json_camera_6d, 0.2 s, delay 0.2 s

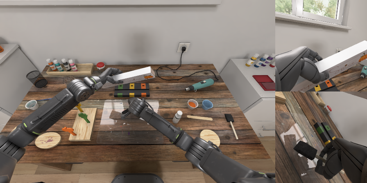R -26 104 735, 10 57 82, -35 -75 56, 0, tips 14 29 90, 16 46 92, 5 38 52, -8 35 47, -18 35 43. L -81 -67 602, 79 19 59, 0 95 -31, 16, tips 13 -21 105, 18 -57 106, 4 -42 103, -10 -45 102, -23 -47 91. Base. Head 0 52. Camera 1439, 0 -62 -79
{"right": {"position": [-0.026, 0.104, 0.735], "rotation": [-0.931, 0.343, -0.128, -0.352, -0.747, 0.564], "gripper": 0.000, "thumb": [0.014, 0.029, 0.090], "index": [0.016, 0.046, 0.092], "middle": [0.005, 0.038, 0.052], "ring": [-0.008, 0.035, 0.047], "little": [-0.018, 0.035, 0.043]}, "left": {"position": [-0.081, -0.067, 0.602], "rotation": [0.617, -0.246, -0.747, 0.004, 0.951, -0.309], "gripper": 0.016, "thumb": [0.013, -0.021, 0.105], "index": [0.018, -0.057, 0.106], "middle": [0.004, -0.042, 0.103], "ring": [-0.010, -0.045, 0.102], "little": [-0.023, -0.047, 0.091]}, "base": [0.000, 0.000, 0.000], "head": [0.001, 0.901]}

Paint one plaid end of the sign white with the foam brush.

{"right": {"position": [0.023, 0.061, 0.765], "rotation": [-0.836, 0.548, 0.029, -0.450, -0.714, 0.537], "gripper": 0.000, "thumb": [0.015, 0.034, 0.089], "index": [0.017, 0.041, 0.089], "middle": [0.005, 0.038, 0.052], "ring": [-0.008, 0.034, 0.047], "little": [-0.018, 0.035, 0.043]}, "left": {"position": [-0.081, -0.067, 0.601], "rotation": [0.617, -0.245, -0.747, 0.004, 0.951, -0.309], "gripper": 0.001, "thumb": [0.014, -0.034, 0.101], "index": [0.017, -0.048, 0.103], "middle": [0.004, -0.042, 0.103], "ring": [-0.010, -0.045, 0.102], "little": [-0.024, -0.046, 0.092]}, "base": [0.000, 0.000, 0.000], "head": [0.001, 0.901]}
